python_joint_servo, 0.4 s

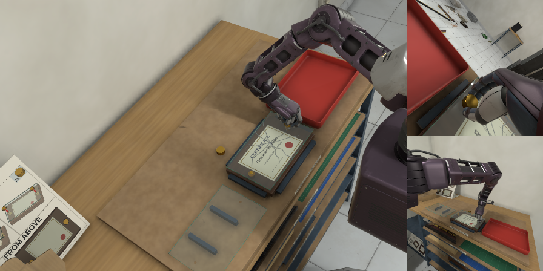R joints 98 30 -144 76 -52 81 13, 434 -254 71, 0 2 -100, -98 -20 0, 20, tips 14 23 105, 20 56 106, 5 55 105, -8 35 49, -18 34 45. Torso joints 756. Base. Camera 11 494 1089, 47 -43 -77, -79 -59 -15
arm.servo_j([1.719, 0.525, -2.515, 1.323, -0.902, 1.408, 0.232])
arm.gripper.move(0.020)
arm.move_thumb(0.014, 0.023, 0.105)
arm.move_index(0.020, 0.056, 0.106)
arm.move_middle(0.005, 0.055, 0.105)
arm.move_ring(-0.008, 0.035, 0.049)
arm.move_little(-0.018, 0.034, 0.045)
torso.move(0.756)
base.move(0.000, 0.000, 0.000)

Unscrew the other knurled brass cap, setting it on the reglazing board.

arm.servo_j([1.811, 0.465, -2.583, 1.682, -1.442, 1.311, -0.093])
arm.gripper.move(0.005)
arm.move_thumb(0.012, 0.031, 0.103)
arm.move_index(0.019, 0.052, 0.104)
arm.move_middle(0.005, 0.053, 0.104)
arm.move_ring(-0.009, 0.036, 0.048)
arm.move_little(-0.018, 0.034, 0.043)
